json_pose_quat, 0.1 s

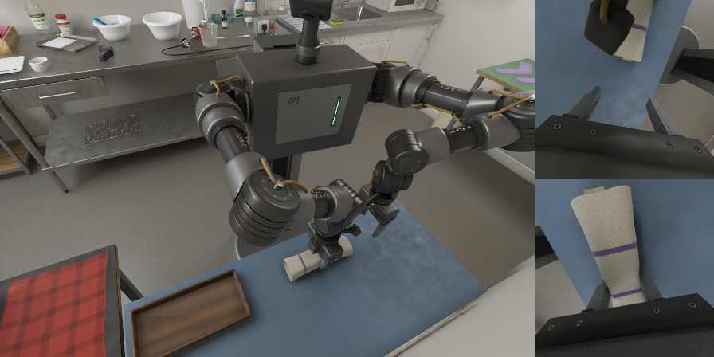R 400 -40 21, 0 1 -100, 99 11 0, 45. L 371 122 106, 0 0 -100, -99 -10 0, 80. Base. Camera 704 -333 772, -65 24 -73, 31 95 3
{"right": {"position": [0.400, -0.040, 0.021], "rotation": [0.002, -0.667, -0.745, -0.002], "gripper": 0.045}, "left": {"position": [0.371, 0.122, 0.106], "rotation": [0.001, -0.742, 0.671, 0.002], "gripper": 0.080}, "base": [0.000, 0.000, 0.000]}

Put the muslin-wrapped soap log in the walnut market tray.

{"right": {"position": [0.399, -0.039, 0.029], "rotation": [0.001, -0.667, -0.745, -0.003], "gripper": 0.035}}
